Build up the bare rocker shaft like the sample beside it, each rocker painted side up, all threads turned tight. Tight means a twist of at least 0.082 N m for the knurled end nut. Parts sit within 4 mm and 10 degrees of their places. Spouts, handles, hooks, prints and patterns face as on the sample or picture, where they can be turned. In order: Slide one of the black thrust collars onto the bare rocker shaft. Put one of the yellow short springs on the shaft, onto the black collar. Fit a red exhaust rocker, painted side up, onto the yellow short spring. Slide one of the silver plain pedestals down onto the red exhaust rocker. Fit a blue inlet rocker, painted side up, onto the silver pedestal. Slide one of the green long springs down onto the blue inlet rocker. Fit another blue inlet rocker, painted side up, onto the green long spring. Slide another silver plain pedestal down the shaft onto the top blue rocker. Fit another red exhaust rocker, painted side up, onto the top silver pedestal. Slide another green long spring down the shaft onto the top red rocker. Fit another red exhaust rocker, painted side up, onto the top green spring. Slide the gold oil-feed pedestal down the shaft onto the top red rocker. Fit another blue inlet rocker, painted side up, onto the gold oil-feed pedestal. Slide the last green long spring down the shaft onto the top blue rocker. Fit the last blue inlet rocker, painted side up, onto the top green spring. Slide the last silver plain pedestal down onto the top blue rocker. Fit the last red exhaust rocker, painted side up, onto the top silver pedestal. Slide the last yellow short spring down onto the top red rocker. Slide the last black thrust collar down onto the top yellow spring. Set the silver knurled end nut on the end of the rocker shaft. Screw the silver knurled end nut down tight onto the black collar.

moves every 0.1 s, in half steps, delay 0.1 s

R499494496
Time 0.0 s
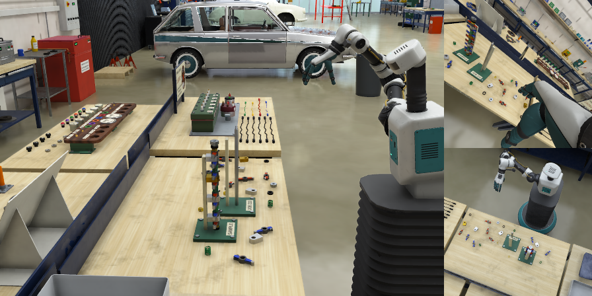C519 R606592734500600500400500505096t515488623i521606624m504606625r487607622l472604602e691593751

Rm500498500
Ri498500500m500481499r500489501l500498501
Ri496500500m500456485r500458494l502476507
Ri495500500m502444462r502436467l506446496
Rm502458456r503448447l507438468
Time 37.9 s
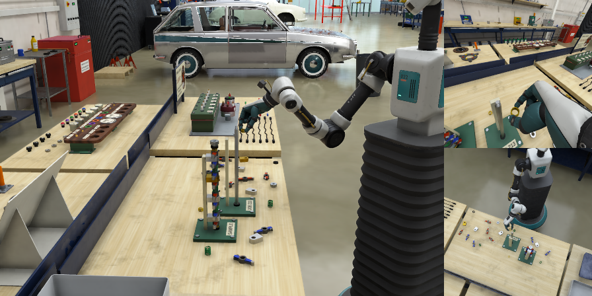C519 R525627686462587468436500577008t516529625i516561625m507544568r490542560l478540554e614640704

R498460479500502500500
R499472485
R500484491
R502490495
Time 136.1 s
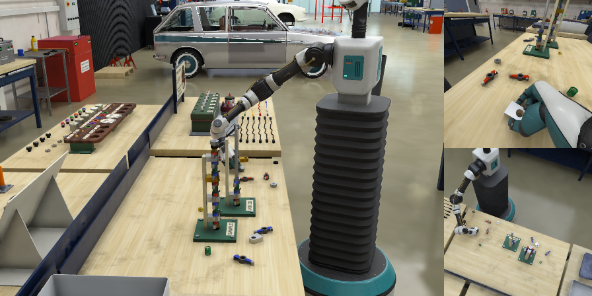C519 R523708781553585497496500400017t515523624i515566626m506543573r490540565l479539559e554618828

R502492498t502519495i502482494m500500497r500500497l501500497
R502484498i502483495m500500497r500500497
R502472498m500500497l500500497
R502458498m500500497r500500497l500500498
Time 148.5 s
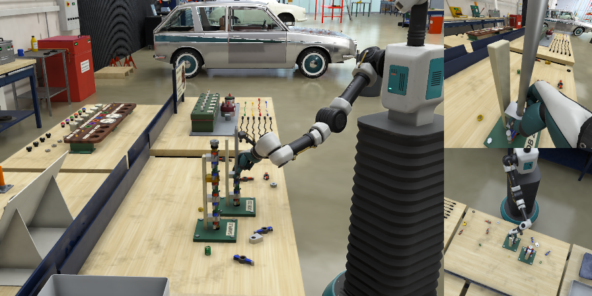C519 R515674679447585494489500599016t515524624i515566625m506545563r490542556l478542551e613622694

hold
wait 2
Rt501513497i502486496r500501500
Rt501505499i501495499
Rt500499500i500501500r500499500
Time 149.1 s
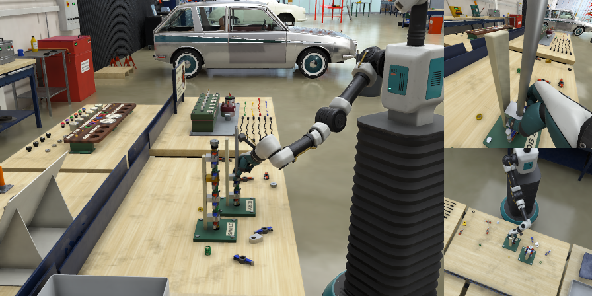C519 R515676679447585494489500599016t515524624i515566625m506545563r490542556l478542551e612622694

Rt500497500i500503500r500499500
Rt500495500i500505500
R502496499t500490500i500513500m500499505r500499504l500498504
Rt500493500i500510500m500500506l500499503
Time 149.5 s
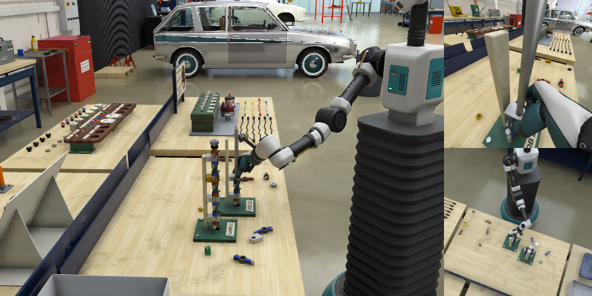C519 R515676679447585494489500599021t515521624i515569625m506545563r490542556l478542551e612622694

Rt500497500m500501507r500499507l501498506
Ri500501500m500500506l501499503
Rm500499505r500500504l500500502
R504494500r500500502l500500502
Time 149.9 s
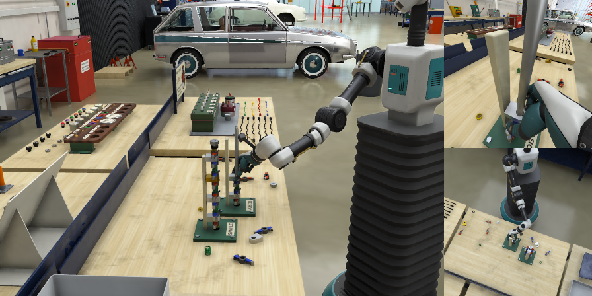C519 R515676679447585494489500599032t515515624i515579626m506545571r490540563l479539556e612622694

R509490500r500500502
R516488501m500500501
R532484502r500500501l501500502
R545482505
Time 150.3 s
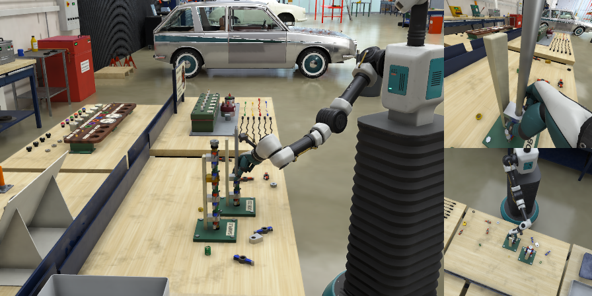C519 R516675679447585494489500599031t515515624i515579626m506543574r490540565l478539558e614624694

R549486510502498499500
R543492519502494499500
R531500532501490497500
R524504542500486496500
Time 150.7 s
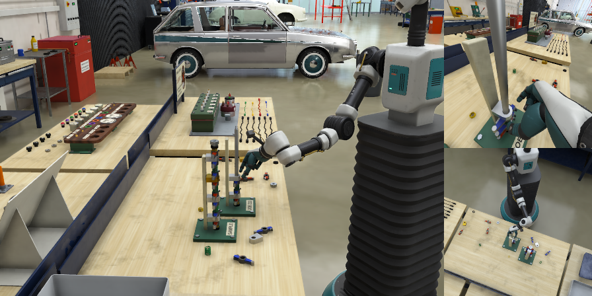C519 R524673681448585493487500599031t515515624i515579626m506543574r490540566l479539560e622632697

R515502540501488497500
R509500529501492497500
R504498513502496499500
hold
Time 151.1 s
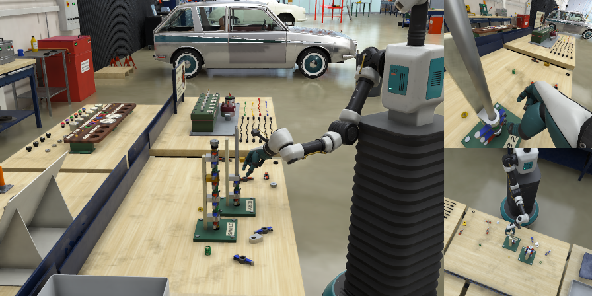C519 R527674688450586490480500598031t515515624i515579626m506543574r490540566l479539560e628639703

hold
hold
R504496500
hold
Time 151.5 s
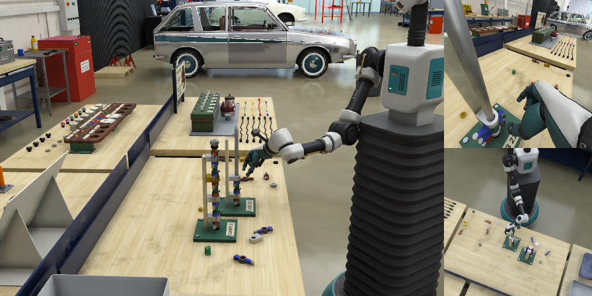C519 R527674689451586490479499598031t515515624i515579626m506543574r490540566l479539560e628639704

hold
B499499501
B497496503
B494492506
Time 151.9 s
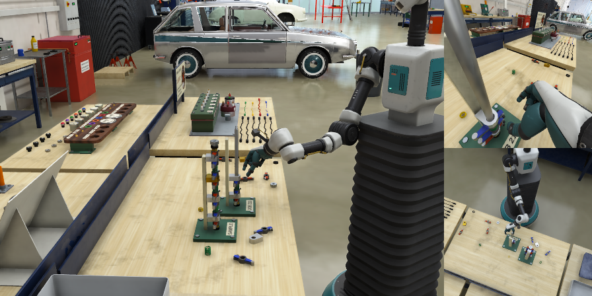C519 R528674689451586490479499598031t515515624i515579626m506543574r490540566l479539560e628639704

B490487509
R502496504 B486482512
B483478515
B481474518
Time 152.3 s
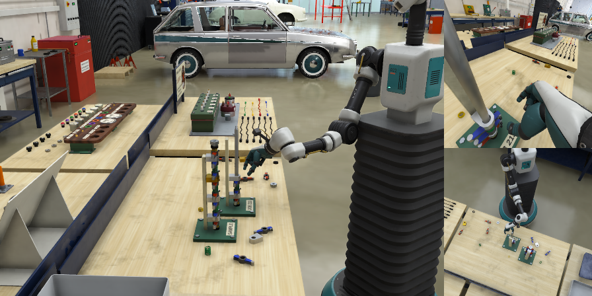C519 R529674691451586489476499597031t515515624i515579626m506543574r490540566l479539560e629639708

B479472521
B476468523
B474465525
B472463527
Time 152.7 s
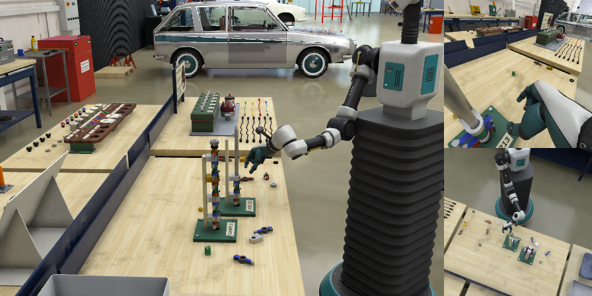C519 R531674697452586485470499595031t515515624i515579626m506543574r490540566l479539560e630639719

B471461528
B469460529
B469458530
B469458530
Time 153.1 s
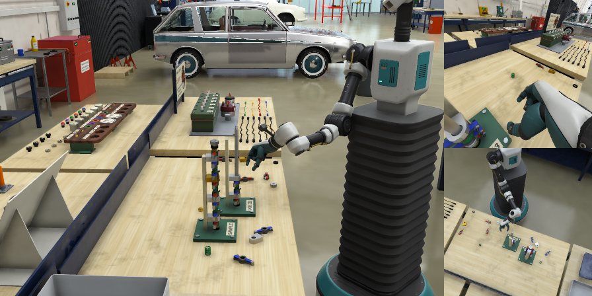C519 R533674704453586482462499593031t515515624i515579626m506543574r490540566l479539560e630639735

B469458529
B469459530
B470460529
B472462527
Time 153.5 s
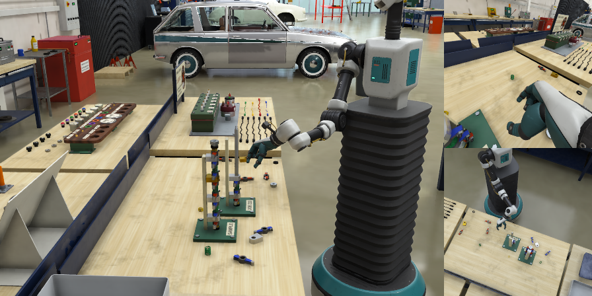C519 R535674713455586477455500589031t515515624i515579626m506543574r490540566l479539560e628639751

B473463526
B475466524
B476469523
B480473519
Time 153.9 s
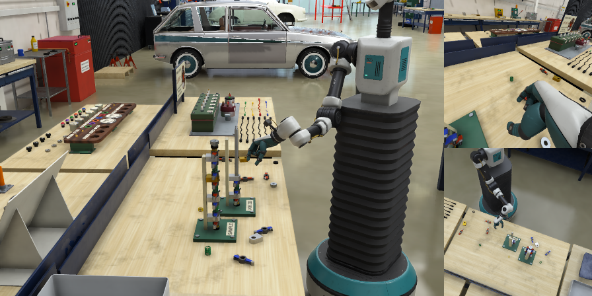C519 R535674720457586474448500585031t515515624i515579626m506543574r490540566l479539560e626639765

B483477516
B485480514
B488485511
B491489508
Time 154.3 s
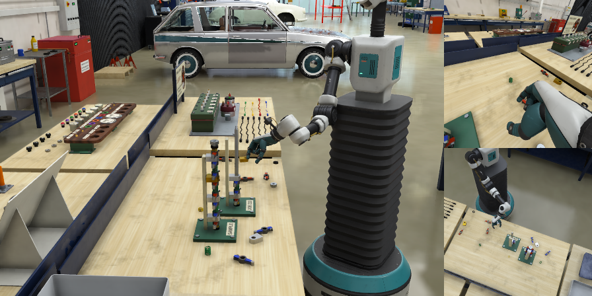C519 R536674724458586472444500583031t515515624i515579626m506543574r490540566l479539560e624639774

B495494505
hold
hold
hold
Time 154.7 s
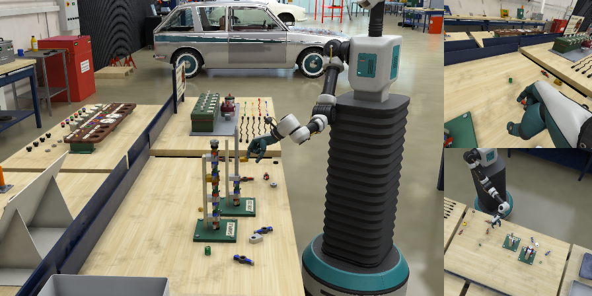C519 R536674725458586472443500582031t515515624i515579626m506543574r490540566l479539560e623639777

hold
hold
hold
hold
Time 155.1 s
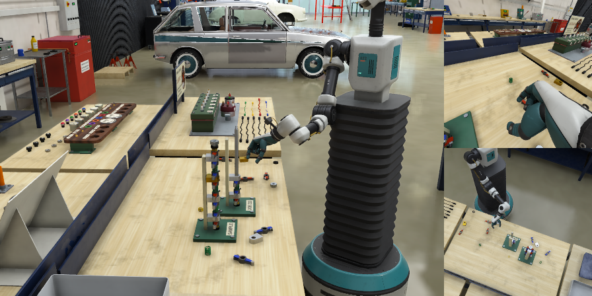C519 R536674725458586472443500582031t515515624i515579626m506543574r490540566l479539560e623639777

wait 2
R500498504500498500500
R499498512500494498500
R493502524502488498500
R490504537504482496500
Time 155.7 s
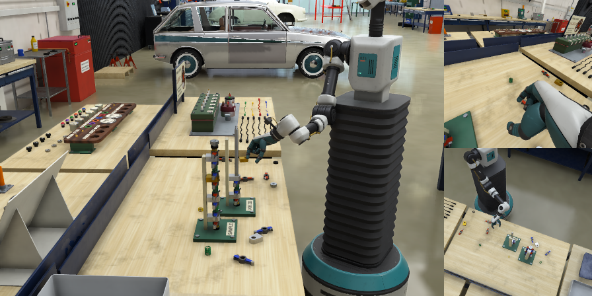C519 R536675726459587471442500581031t515515624i515579626m506543574r490540566l479539560e623640778

R485510549506476494500
R481512559506470494500
R476516571508466494500
R476516575510462493500
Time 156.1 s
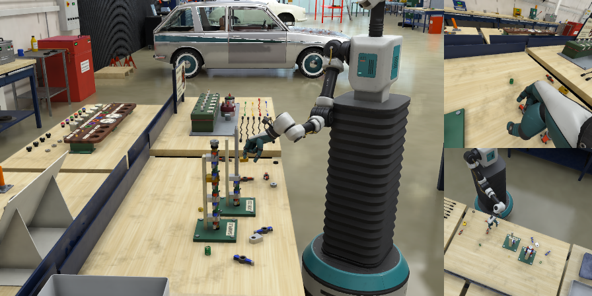C519 R533677734467589468430500572031t515515624i515579626m506543574r490540566l479539560e622645788

R474516580512460491500
R474516578512460493500
R474516578510460493500
R476516575512460495500
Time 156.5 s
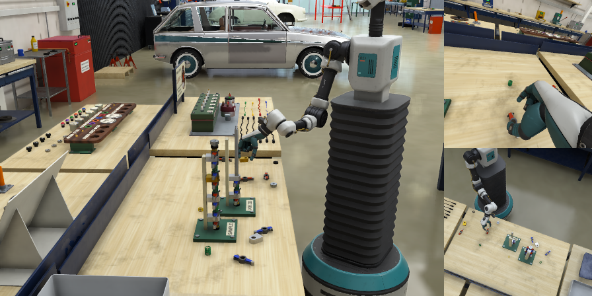C519 R528681749480592467414500551031t515515624i515579626m506543574r490540566l479539560e618649806

R474516578512460495500
R474518578512460497500
R474518578512460497500
R476516575512462497500
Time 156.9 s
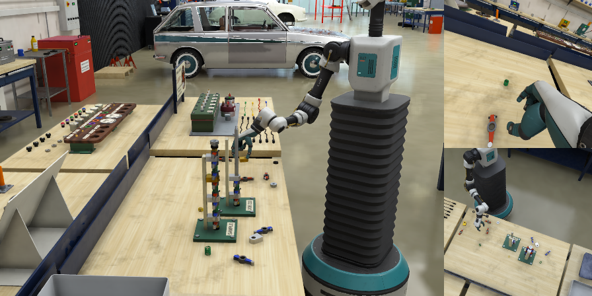C519 R523685764492595471404500527031t515515624i515579626m506543574r490540566l479539560e611648826

R476516575514460499500
R476518573512460499500
R476518575514460501500
R476518573512462501500
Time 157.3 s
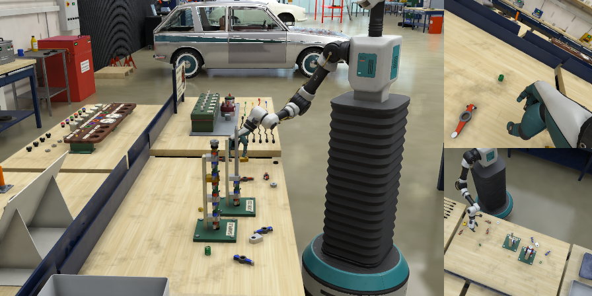C519 R518689779500598478400500500031t515515624i515579626m506543574r490540566l479539560e603640845

R476518575512462503500
R476518575512460503500
R476518573512460503500
R478518571512460503500
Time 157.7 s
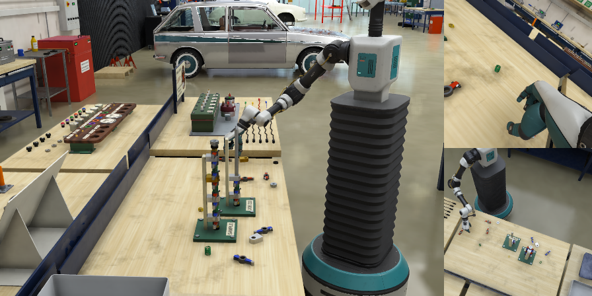C519 R514693794503599487403500474031t515515624i515579626m506543574r490540566l479539560e597630858

R480516567510464505500
R481514563510468505500
R485512555508472506500
R486510545508476506500
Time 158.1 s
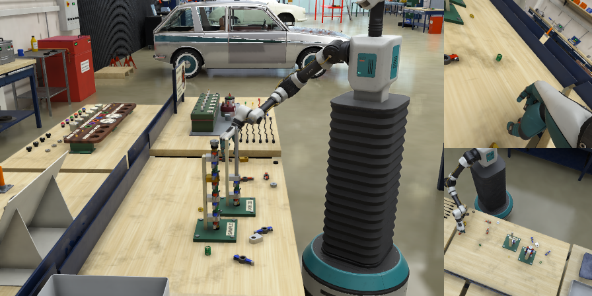C519 R509697808503600495413500451031t515515624i515579626m506543574r490540566l479539560e593622864

R492506535506480504500
R494504528504484504500
R497502520502488502500
R499502512502494502500
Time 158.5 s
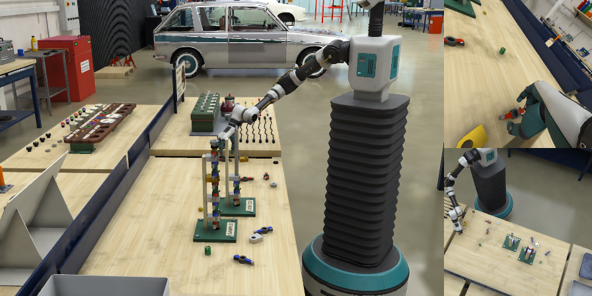C519 R507699815500600499421500439031t515515624i515579626m506543574r490540566l479539560e591618866

R500498504
hold
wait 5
R504496496
hold
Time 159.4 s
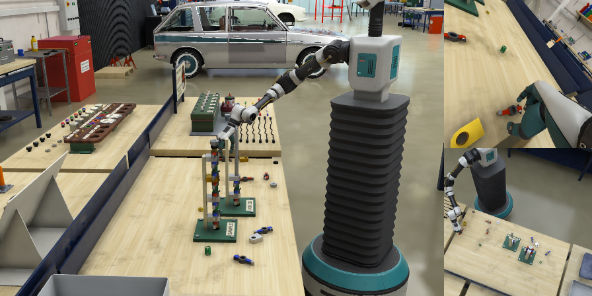C519 R506700817500600500422499437031t515515624i515579626m506543574r490540566l479539560e590618866

hold
hold
R496508496502498500500t500505500i500495500
R488518495
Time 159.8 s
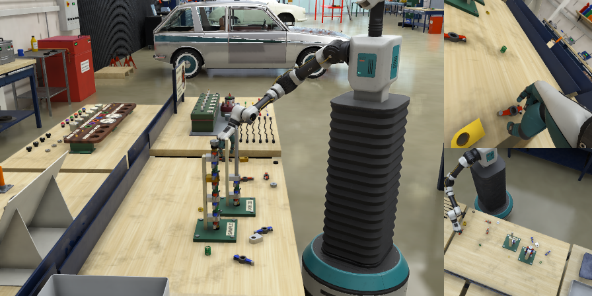C519 R506700817500600500423499437031t515515624i515579626m506543574r490540566l479539560e590618866

R486530493502498498500i500494500
R488532493500498500500t500504500i500494500
R494526494500498500500i500494500
R500516498t500503500i500494500
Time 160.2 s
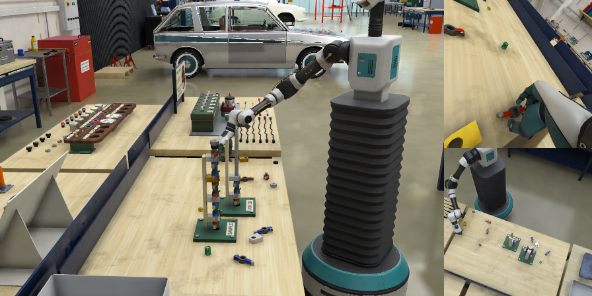C519 R503706816500600500424500436022t515521624i515572626m507543574r490540566l479539560e590624858

R502504498t500504500i500494500
Ri500493500
Rt499504500i500493500
Rt500504500i501493500
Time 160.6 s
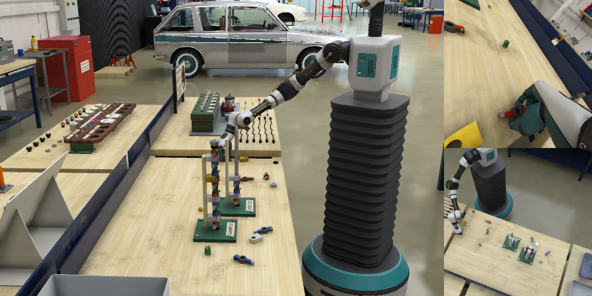C519 R503708816500600500424500435014t515524624i515564626m507543574r490540566l479539560e590625856

Rt499500500i501497499
Rt501504499i501494498m500500499
Rt501509498i501491497m500500497r500500497l500500497
Rt501513497i501489497
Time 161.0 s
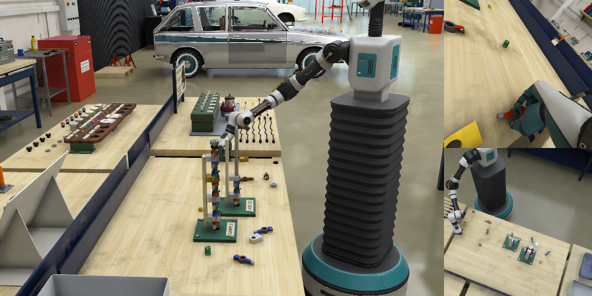C519 R503708816500600500424500435013t515525624i516561626m507543574r490540566l479539560e590625856

Rt501512497m500500497r500500497
Rt501513497i502489496m500500497r500500497l501501498
Ri502488496m500500497l501501498
R502494500m500500497r500500497l501501498
Rt501512497m500500497r500500497l500500498
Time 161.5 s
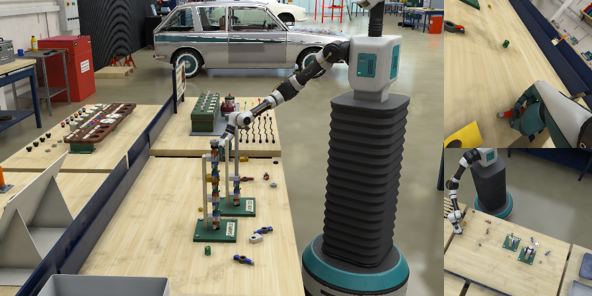C519 R503708816500600500424500435011t515526624i516560625m507544569r490540561l479540556e590625856

hold
Rm500500497r500501497l500500498
hold
Rm500500497l500501498
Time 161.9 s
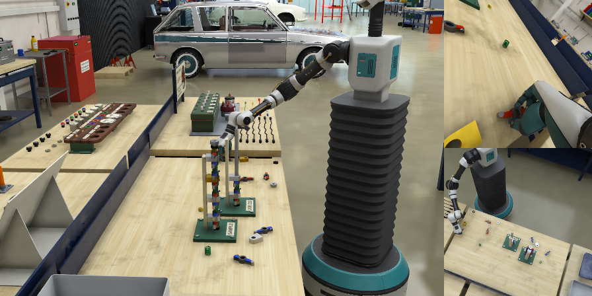C519 R503708816500600500424500435011t515526624i516560625m507544566r490540559l479540553e590625856

R502490500
R502484500i502489497m500501498r500501499
R502470498
R504454498
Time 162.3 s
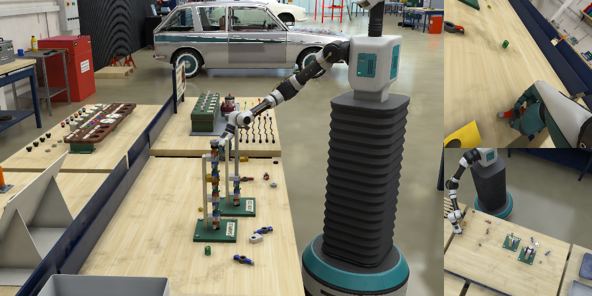C519 R503707816500600500424500435011t515526624i516561626m507544563r490541557l478541551e590625857

R504450494500502500500r499501499
R506458492500504500500
R505474490500504500500
R506486494
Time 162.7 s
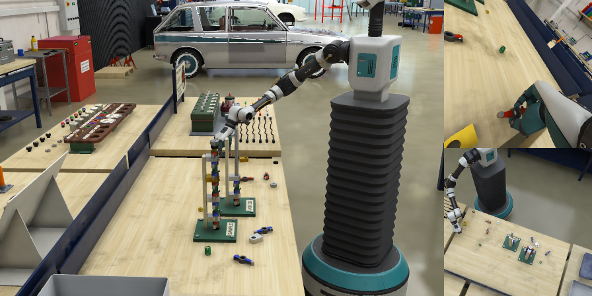C519 R503699815500600500423500436012t515526624i516561626m507545563r490542556l478541551e589620862

R502492496500502500500
hold
hold
B501500501
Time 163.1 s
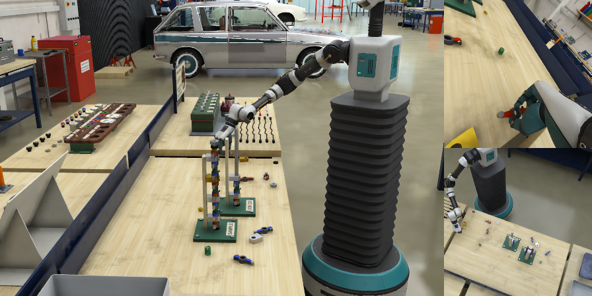C519 R503698815500600500422500437012t515526624i516561626m507545563r490543556l478541551e589619863

B507499511
B518497528
R500498494t502512497i501488496 B529496545
B536496555
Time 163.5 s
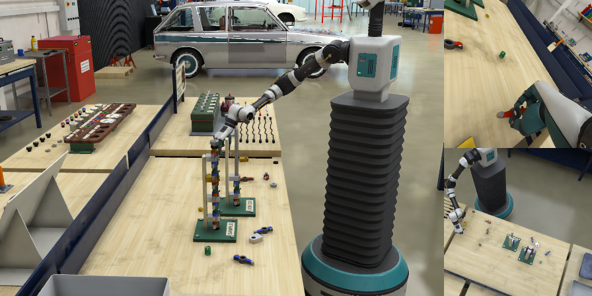C519 R502697807500600500424500435012t515526624i516561626m507545563r490543556l478541551e585619857

B537496556
B531496547
B518497529
hold
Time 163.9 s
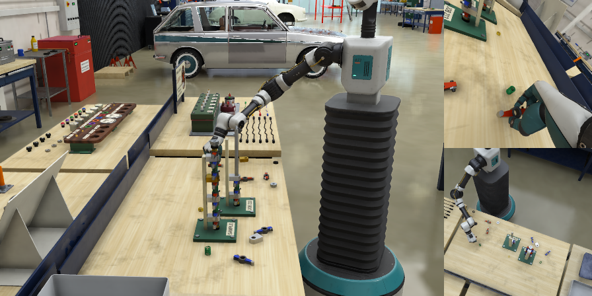C519 R491699767501600501435501424012t516526624i515561626m507545563r490543556l478541551e567619831

hold
hold
hold
hold
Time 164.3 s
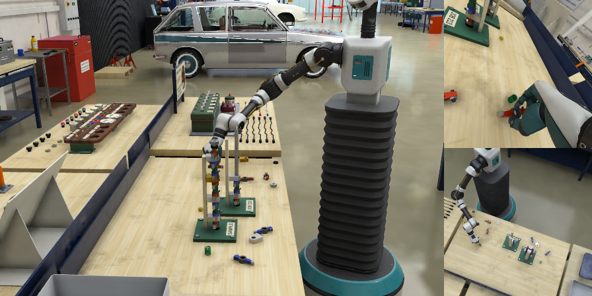C519 R492698765500600500436500423012t516526624i515561626m507545563r490543556l478541551e565618829

hold
hold
hold
hold
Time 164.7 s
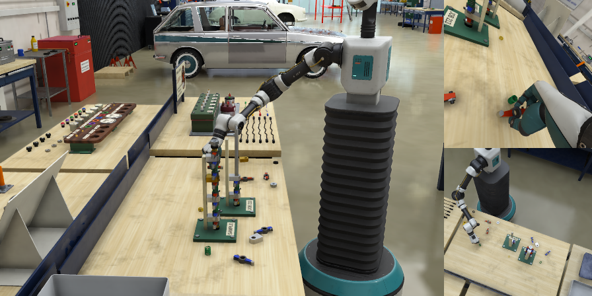C519 R491698764500600500436501423012t516526624i515561626m507545563r490543556l478541551e565619828

R507492495500502500500
R508490487500506502500
R512488473500510500500
R518488462500516500500
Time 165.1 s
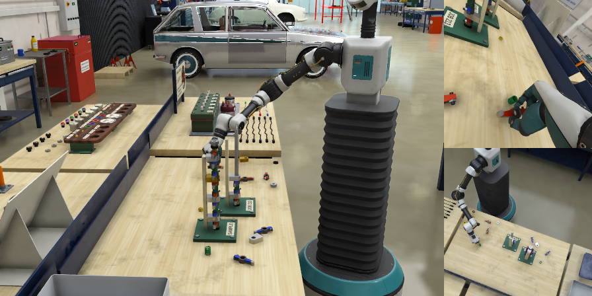C519 R492698763500600500435500424012t516526624i515561626m507545563r490543556l478541551e566620828

R523492443500522500500
R527496429500526502500
R528500421500528500500
R528502421500530500500
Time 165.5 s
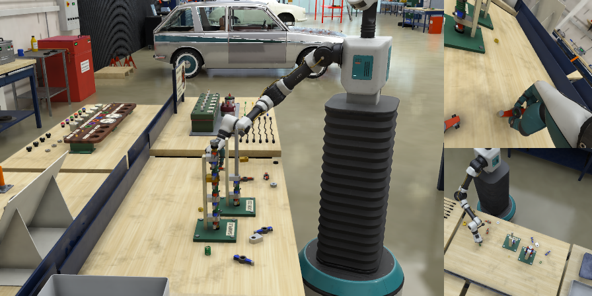C519 R495697754500600500426500433012t516526624i515561626m507545563r490543556l478541551e570627823

R525506429500528500500
R521510440500524500500
R515508454500516500500t500512497
R514506464500514502500
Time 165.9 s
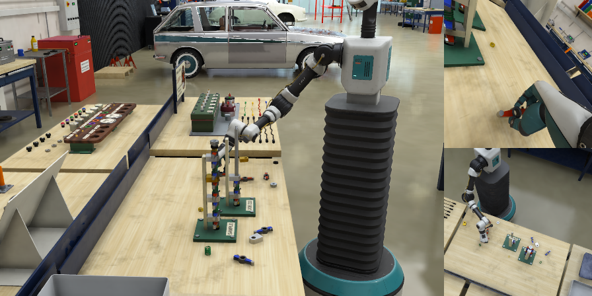C519 R500699740500600500415500448012t516526624i515561626m507545563r490543556l478541551e577637810

R510502475
R508500485500506500500
hold
hold
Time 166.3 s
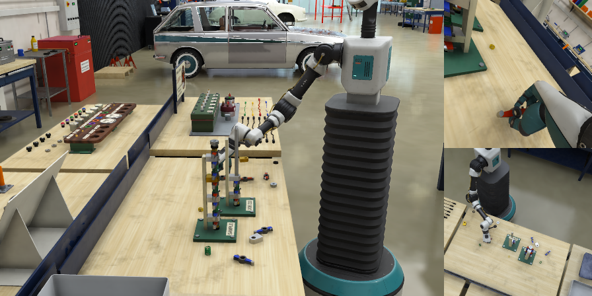C519 R501700734500600500411500454011t516526624i515561626m507545563r490543556l478541551e580640803

R502496500
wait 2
R502508500
R502522500
R502530500
